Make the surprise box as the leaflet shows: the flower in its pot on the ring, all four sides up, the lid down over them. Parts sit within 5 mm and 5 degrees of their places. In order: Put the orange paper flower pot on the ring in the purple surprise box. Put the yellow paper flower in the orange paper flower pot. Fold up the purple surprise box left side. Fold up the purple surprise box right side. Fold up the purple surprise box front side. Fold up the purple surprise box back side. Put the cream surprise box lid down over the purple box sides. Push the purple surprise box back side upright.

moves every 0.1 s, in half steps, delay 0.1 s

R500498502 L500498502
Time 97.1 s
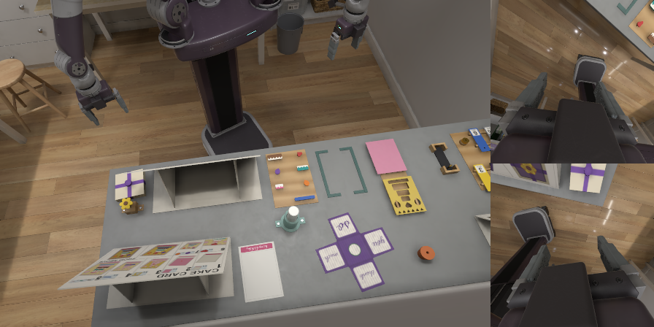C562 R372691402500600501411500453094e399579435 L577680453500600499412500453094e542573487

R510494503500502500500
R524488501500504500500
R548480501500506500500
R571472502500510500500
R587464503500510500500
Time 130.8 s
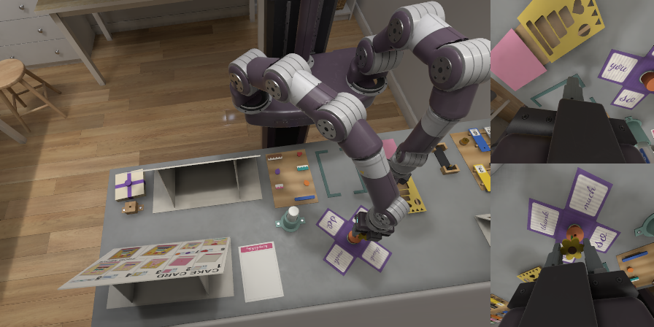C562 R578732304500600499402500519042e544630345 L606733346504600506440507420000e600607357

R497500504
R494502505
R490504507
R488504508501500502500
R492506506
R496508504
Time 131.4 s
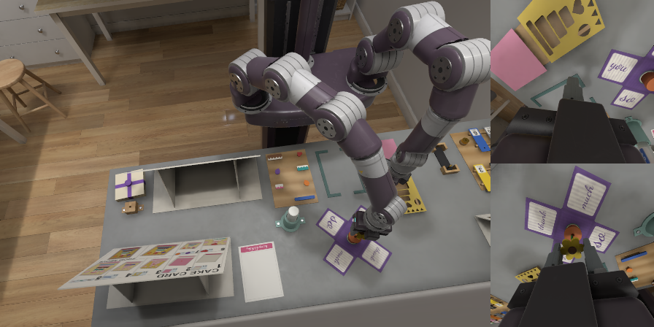C562 R577733305499600500402499519042e544630345 L606733346504600506440507420000e600607357

R499508503
R498508501
R498508501
R496510502
R497510504
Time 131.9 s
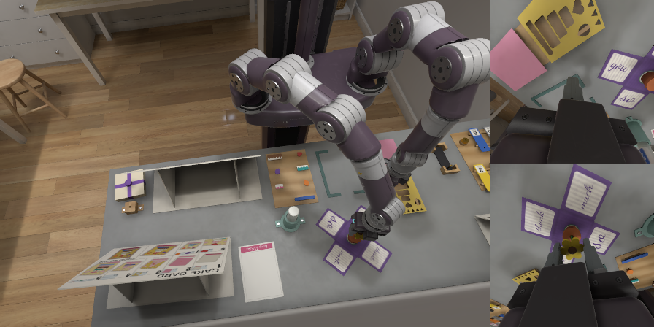C562 R577736305499600500402499519042e544632345 L606733346504600506440507420000e600607357

R496514502
R498514501
R498508501
R499508503
R498508501
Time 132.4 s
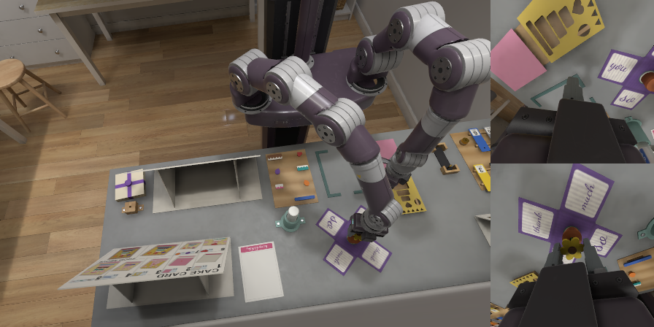C562 R577739305499600500402499519042e544635345 L606733346504600506440507420000e600607357

R498510501
R496508502
R498504501
hold
hold
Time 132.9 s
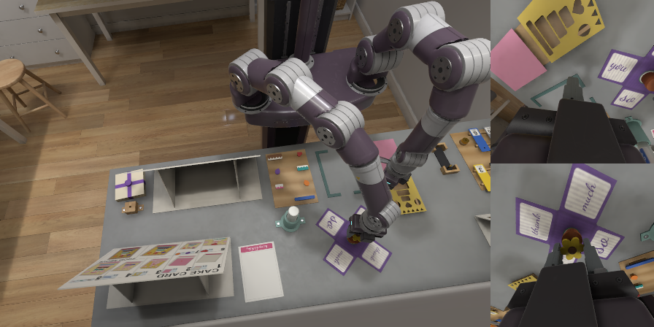C562 R577741305499600500402499519042e544637344 L606733346504600506440507420000e600607357

R497500504500500500520
hold
hold
R498498501
R498496501 L498498501
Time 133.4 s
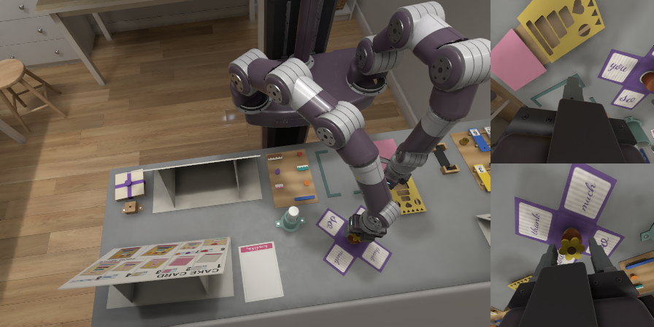C562 R577742305499600500402499519062e545637344 L606733346504600506440507420000e600607357

R498482501 L495504494
R497464499499498498500 L490514480499502498500
R483452484499484498500 L484524463499506498500
R464454464498470501500 L480530452500508500500
R450476444497454504500 L478532446500510500500
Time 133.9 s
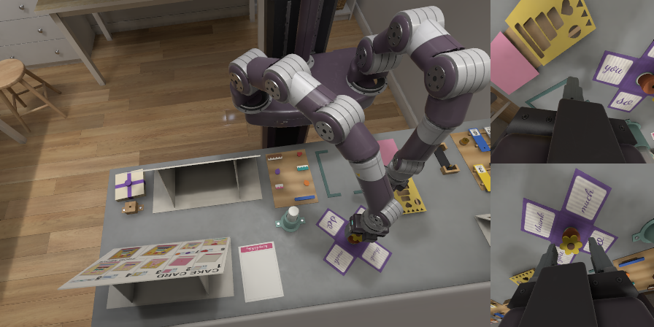C562 R572732300499600499400499505062e541630343 L603738338505600506437507423000e598613352

R443502435497442504460 L478530451500508500500
R442518437497436504460 L485530470
R446520446497436504460 L495526489497502499500
R453520454498436505500 L498516501
R457522459498436505500
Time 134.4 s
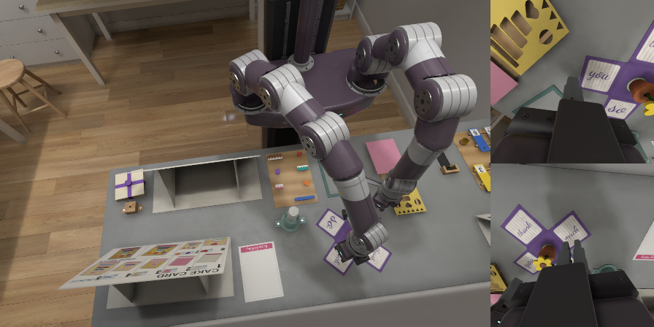C562 R560737286497600497411497455000e534637336 L600745332505600505434508425000e595621347

R462524463497442504500
R466524468497452504500
R479528479497468504500
R488530490497482504500
R495520498498492501500
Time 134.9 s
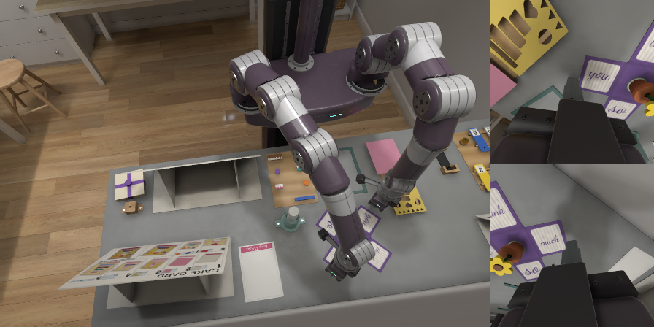C562 R553744279495600496434494425000e531646332 L600745332505600505434507425000e595621347

R498506501
hold
hold
hold
hold
R498506501 L504508498
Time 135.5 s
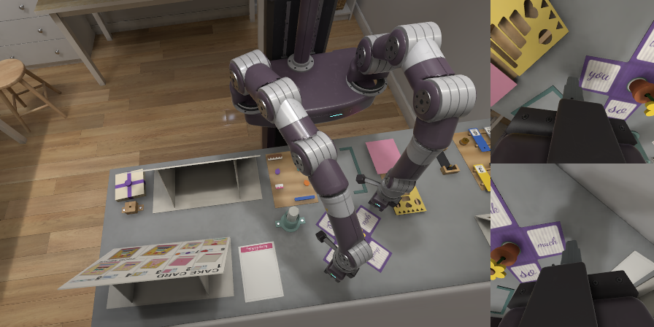C562 R553745278496600495435493425000e530647332 L600745332505600505434507425000e595621347

R500516500 L506518495501500502500
R500526500500502500500 L506526495
R501530497 L504528496
R500528500 L502524499
R499522503 L498518501
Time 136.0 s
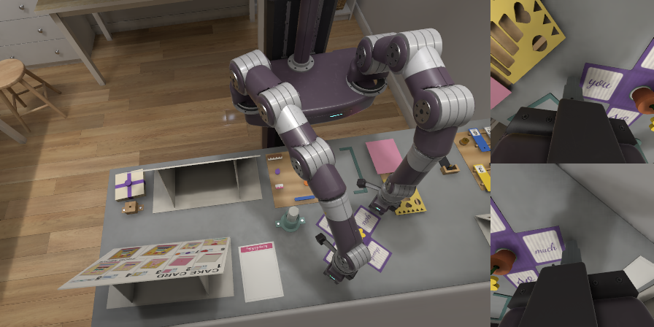C562 R553752278495600495434494425000e530655332 L602751331504600506434507425000e597627345

R500516504
R499512503 L499502503
hold
hold
hold
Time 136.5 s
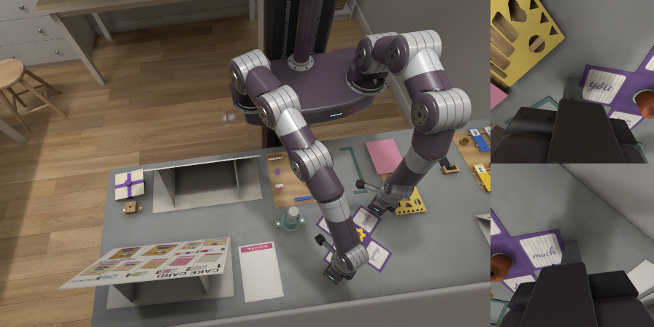C562 R554754278496600495434493425000e530658332 L602752331504600506434507425000e597628345

hold
R502504508 L496500496
R506504513 L491502491
R510504515 L488502488
R507504514500500500500 L488502490
R505504511 L493502495498500501500
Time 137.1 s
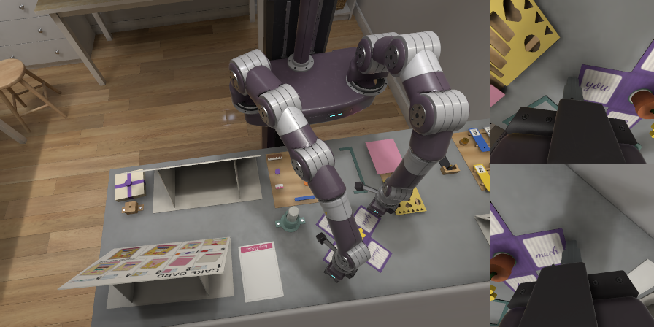C562 R555754279495600494434492425000e532656333 L601752329505600506435508425000e596628344

hold
R504502509 L494500496
R503498510 L494496496
R503494510 L494492496
R503490510 L496490496
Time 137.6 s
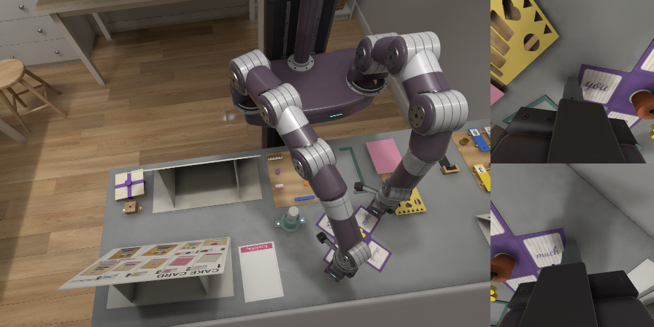C562 R555753279495600494434492425000e532655333 L600752329505600507435508425000e595628344

R503492510 L496490496
hold
hold
hold
R504494507 L496494496
R502488508 L496488496
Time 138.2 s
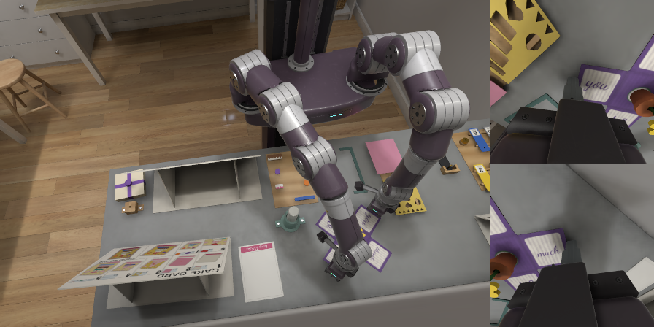C562 R555752279495600494434492425000e532654333 L600751329505600507435508425000e595627345

R503482510 L495480494
R503480510 L494476492
R505476511 L493476490
R505478511 L492478493
R506478513 L491478491
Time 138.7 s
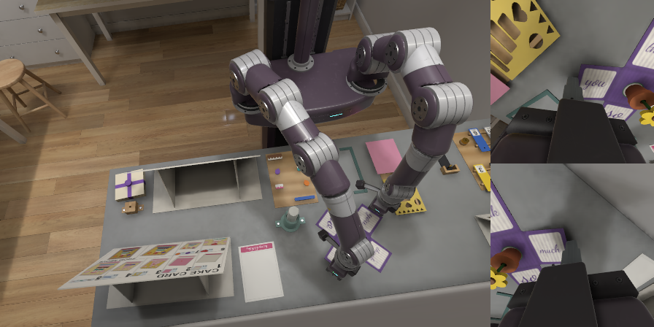C562 R555747280495600494434492425000e532648333 L600746329505600506435508425000e595622346

R506480513 L491478491
R505486511 L494486492
R504496507
R500508504 L499506498
R496516500 L501514502
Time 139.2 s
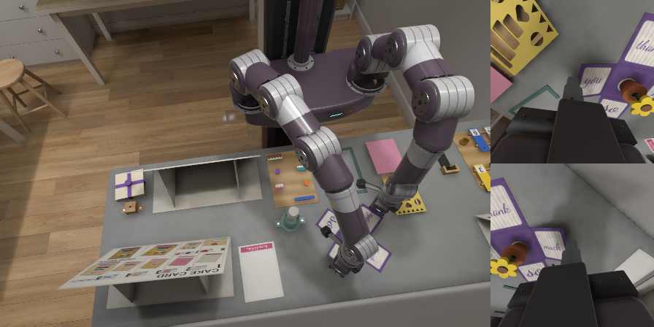C562 R556744281495600494434492425000e533646334 L599743328505600506435508425000e594621346

R495522498 L502518504
R496522500 L503520505
R496520500 L503518505
R496518500 L503516505
R492512497 L504510509
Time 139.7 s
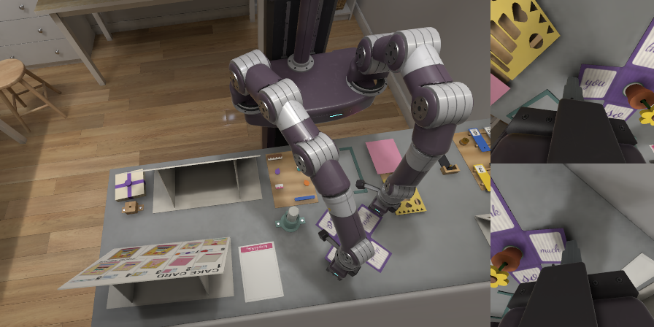C562 R555749280495600495434493425000e532652333 L600748329505600506435507425000e595625345

R489504492 L506504513
R490498494 L505500511
hold
hold
L499498503
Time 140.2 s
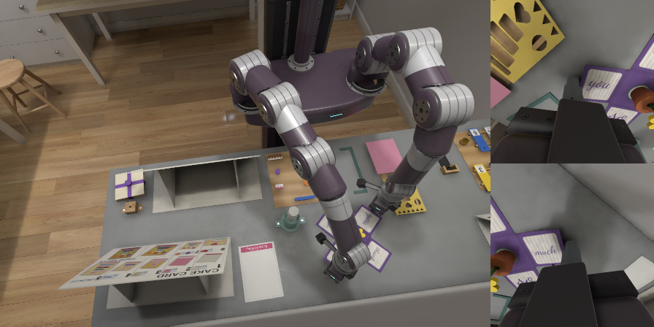C562 R554751278495600495434493425000e531653332 L601749330504600505435507425000e597625346

R499500503 L499500503
R499510503502502499500 L501510502498500501500
R500518504 L500518500
R502514508 L496514496498502501500
R507504510499500498500 L489504492
R507492510 L490492494
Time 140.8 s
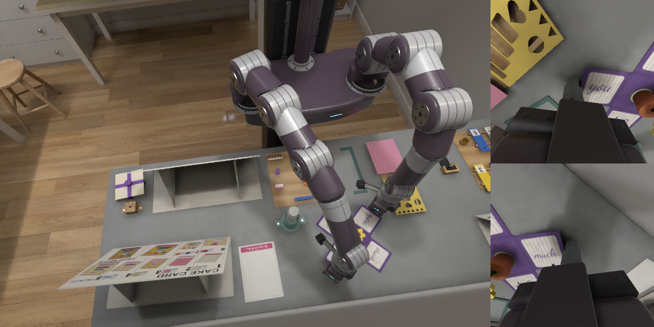C562 R554754279496600496433494426000e531656333 L601752329504600504434506425000e596628345

R504482509 L494484496
R504476512503500496500 L495474494496500502500
R506472513506500495500 L492470493496500504500
R509470513508500494500 L490466489494500505500
R510468515508500494500 L488466486492500506500
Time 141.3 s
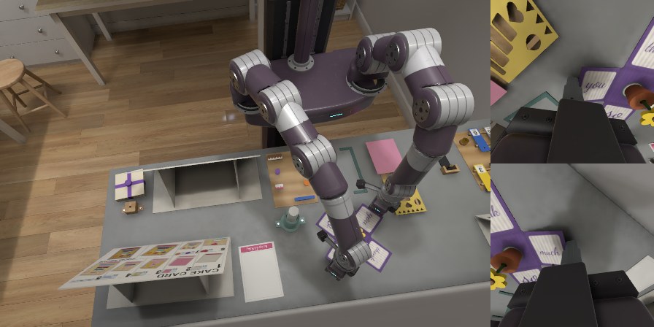C562 R556749281498600498433497425000e531650333 L600747328502600503434503425000e596622346

R512468519506500495500 L486468485492500506500
R514470520504500496500 L484470486494500505500
R515474522 L482474482
R515480522502500499500 L482480482
R517488521 L481488480
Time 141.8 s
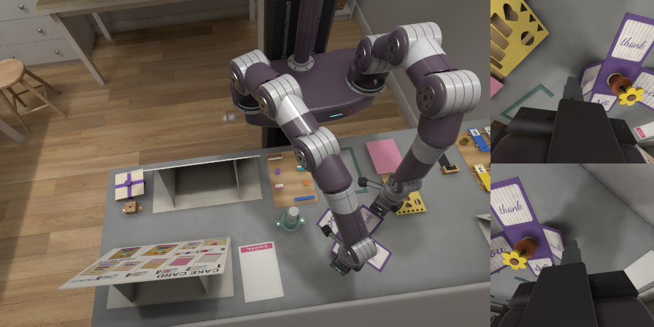C562 R560741285502600502433502425000e532642334 L596740324498600498434497425000e594616347

R517496521 L481496480
R517498521 L481500480
R515500522 L481502480
R515502522 L483504484
R514502520 L483504484
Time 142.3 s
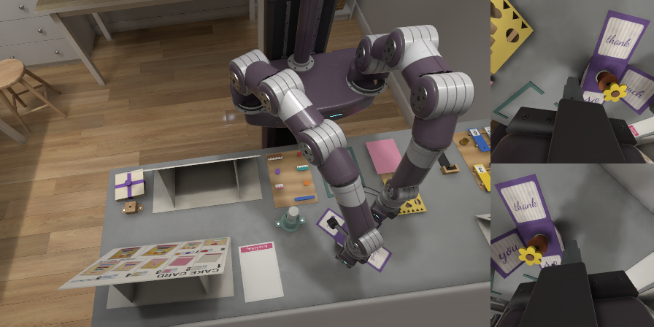C562 R564741290502600502434503425000e535640336 L591739318498600498434497425000e591618346

R512502516 L484504486
R510502515 L486504489
R506504513 L490504494
R504504509 L494506496
hold
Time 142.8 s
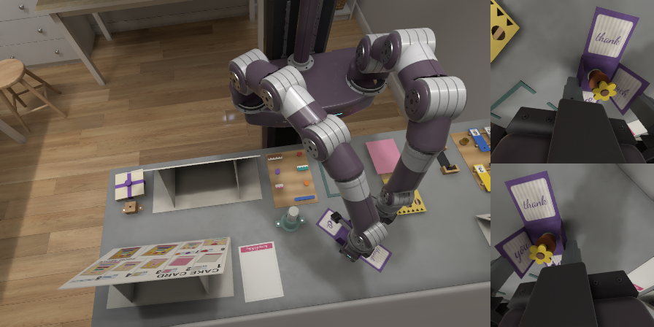C562 R567741294502600502433503425000e537639338 L588739315498600497434496425000e589619345

hold
hold
R490506494 L506506513
R482506487 L514506520
R476510478 L521510530
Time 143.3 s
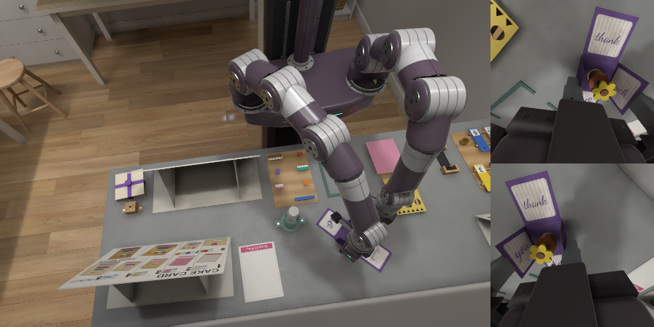C562 R566741292502600502434503425000e536640337 L589740316498600497434496425000e590619345

R471514474 L526514534
R471516472 L526516534
R474516475 L521518530
R479512479 L518514527
R479506481 L516508523
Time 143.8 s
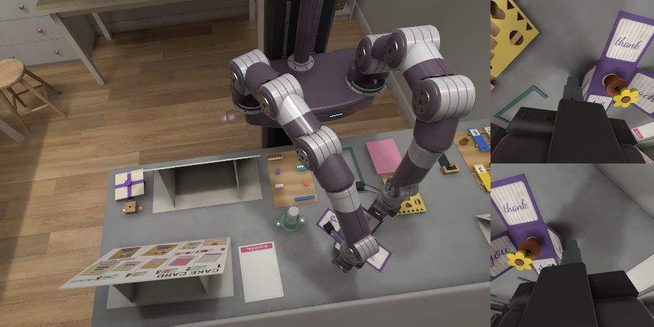C562 R560745285502600503433503425000e532646333 L595743323498600497434496425000e595620346

R479498481 L516498523
R480490483 L516490523
R485476487 L513476518
R491460496500504500500 L509462509500504500500
R491452513501520502500 L506454486499518498500
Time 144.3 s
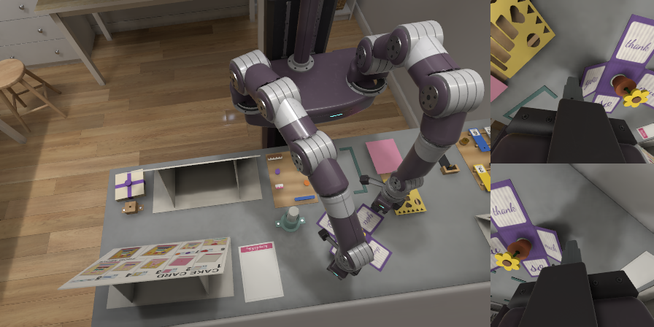C562 R556741281502600502433503426000e530644332 L599739327498600497433496426000e598616349

R488454530501536502500 L507458461499536498500
R490470547502552504500 L507476438500552496500
R492486560504562504500 L506496428500562496500
R493500566504566504500 L506508421499566494500
R494504568503566505500 L506512421497566495500
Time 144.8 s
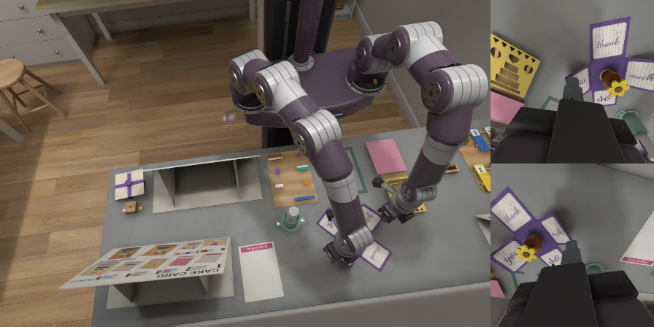C562 R554734293501600503407502464000e530629337 L601735311500600497407499463000e597617346

R493506571503566505500 L504512427497566495500
R493506571503566505500 L504512431499566494500
R491510572501566506500 L506510435499566494500
R492512573501566506500 L506510439500564496500
R493514575501566506500 L506512441500566496500
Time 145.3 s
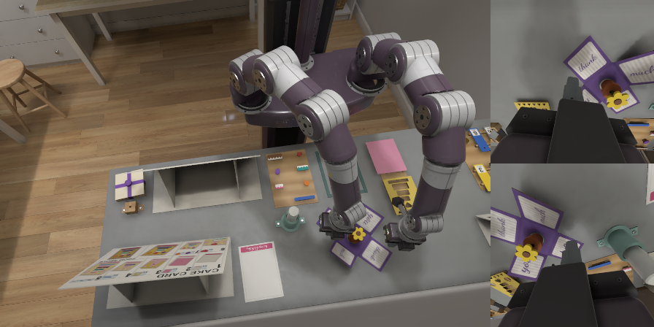C562 R552737311497600503403497523000e533622343 L603738293503600497402503522000e596628340

R493516575501564506500 L506512444499564494500
R492518569501558506500 L505514451499558494500
R494520559500548504500 L505516460500548496500
R495526540499534503500 L503524474499534498500
R495528522499518503500 L500526487499518498500
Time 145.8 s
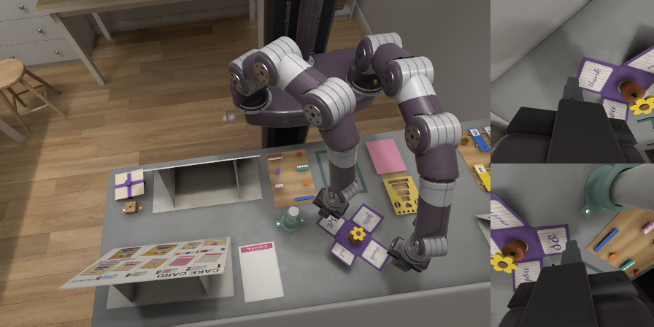C562 R551742327495600505424493564000e537622348 L604742281505600496423506564000e596641337

R498518510 L500518496
R498506505500502500500
L499500503498500501500
hold
hold
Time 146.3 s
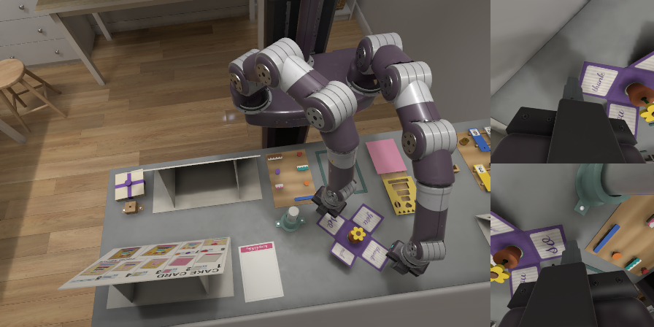C562 R551745328494600505426493567000e537624348 L605745281505600496425507566000e596644336

R500498500
hold
L496498502
hold
hold
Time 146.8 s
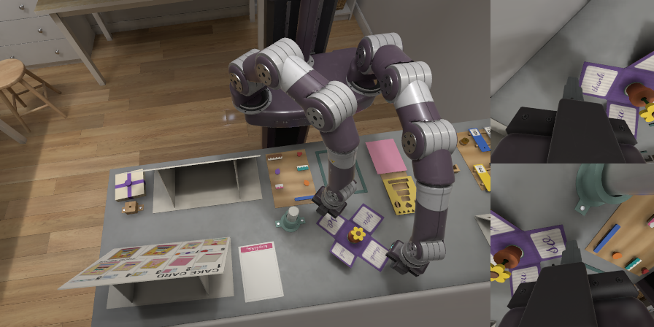C562 R551745328494600505426493567000e537624348 L604745280505600495425507566000e596644336

hold
R498506505 L502506504
R497514508 L504516503
R496522511499498498500 L504524503
R496526511 L501524502
R498526510 L499520503
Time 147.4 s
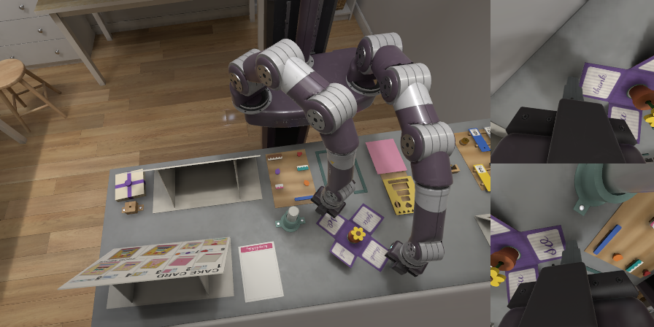C562 R551748329495600505425493566000e538627347 L605749281505600496425507566000e596648336

R500522504 L499514503
R499518503
R498512501 L499502503
R498506501
hold
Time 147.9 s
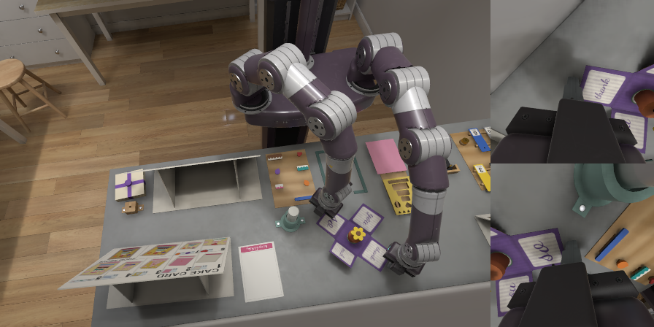C562 R551753330495600505425493566000e539631347 L605752281505600495425507566000e597650336

hold
L498498501
hold
L498500501
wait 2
R505502497 L494502505
R510502493 L489502510
R513502489 L487502513
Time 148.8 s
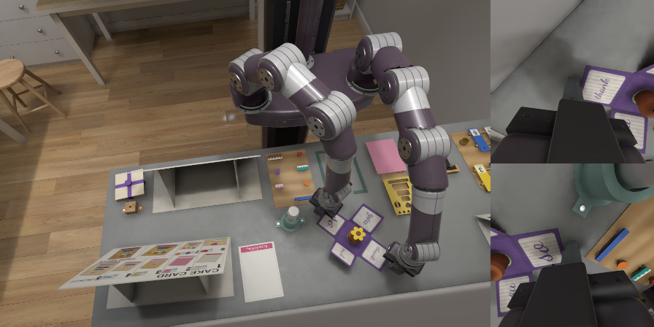C562 R551753330495600504425493566000e539631347 L605752281505600495425507566000e596649336

R510502493 L488502512
R506502495
hold
R504500498 L495500507
R504496498 L495496507
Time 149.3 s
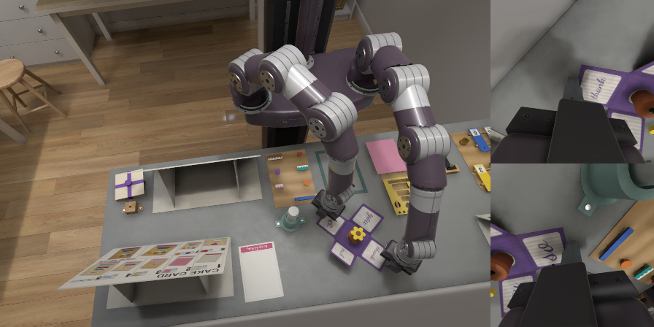C562 R552753329494600505425492566000e540632347 L604752282506600495425508566000e595648336

R504492498 L495492507
R504488498 L496488506
L496490506
hold
hold
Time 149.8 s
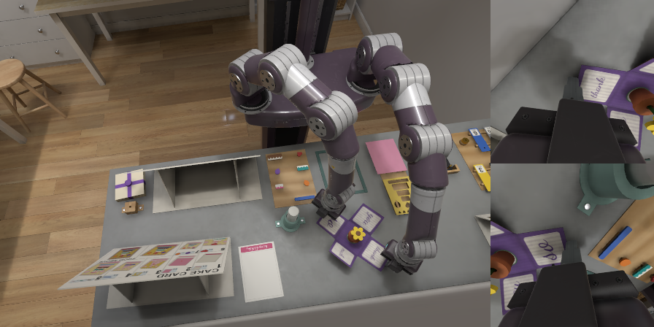C562 R552752329494600505425492566000e539630347 L603750282506600495425508566000e595646336

L496500506
hold
R504494496 L496498506
R504490496 L495492507
R506484495 L493488508
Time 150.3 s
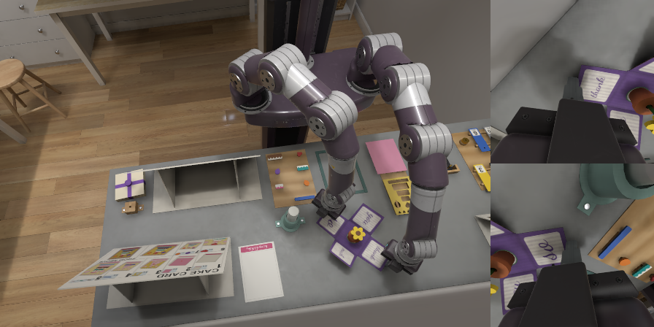C562 R552752329494600505425492566000e539630347 L603750282506600495425508566000e595646337

R506480495 L494482510
R508476494 L492480511
R509474491 L492478511
R509476491 L492478511
R509476491 L490480512
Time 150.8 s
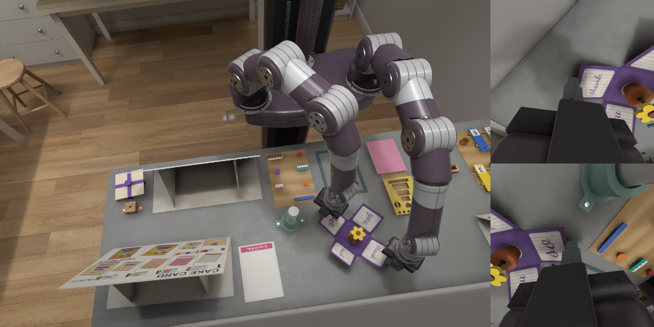C562 R553747328494600505425492566000e539626348 L602745283506600495425508566000e595640337

R510478493 L490482512
R508486494 L491488509
L495498507
R500506500 L499508503
R496514502 L502518499
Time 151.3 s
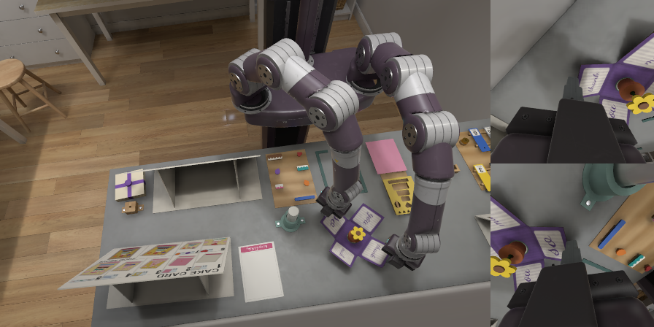C562 R554745327494600505425492566000e539624348 L602743284506600495425508566000e594638337

R496520504 L504522498
R497520504 L502522499
R496518502 L503520501500500500500
R496514504 L504516500
R491508509 L507510496
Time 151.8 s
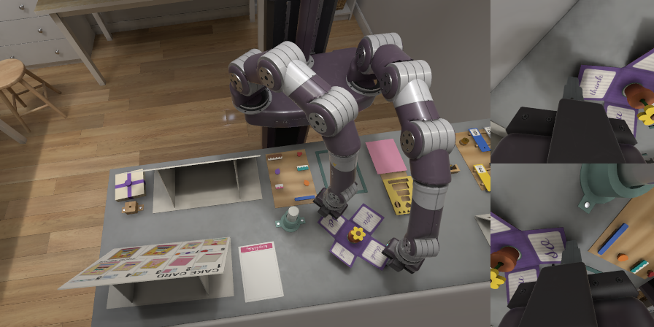C562 R553750328495600505425493566000e539628347 L603748282506600495425508566000e595644337

R489502510 L510504493
hold
R496498504
hold
hold
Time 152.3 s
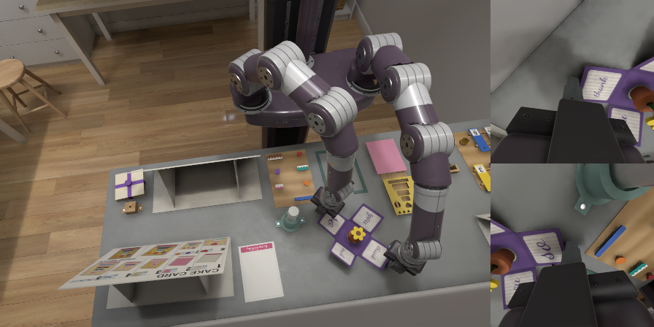C562 R551750330495600504425493566000e539628348 L605749281505600495425507566000e596646336

R499510503499500498500 L498508501501500502500
R499520503 L498518501504500503500
R504516498499500498500 L495516507
R508504494 L491504509
R506492495 L491492509
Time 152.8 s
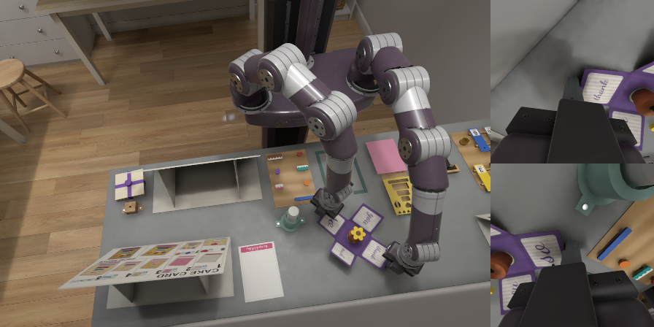C562 R553753329496600504425494566000e539631347 L604752282504600497425505566000e596649336

R504484498 L493484508
R504476496496500497500 L493476508502500504500
R508472494496500496500 L491470509504500504500
R509468491495500494500 L488468512505500506500
R513466489494500492500 L487468513506500508500
